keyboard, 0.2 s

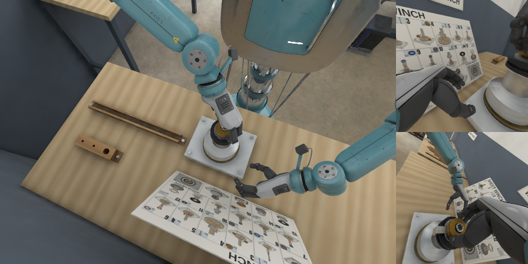R 60 520 215, 0 100 1, 48 1 -88, 43, tips 15 16 124, 21 74 125, 4 74 125. L 128 642 102, -51 71 49, 72 3 70, 54, tips 15 -12 124, 21 -81 125, 5 -81 126. Base. Camera 725, -3 93 36, 100 4 0

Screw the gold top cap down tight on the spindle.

R> a1 f1 s1 e17 x15
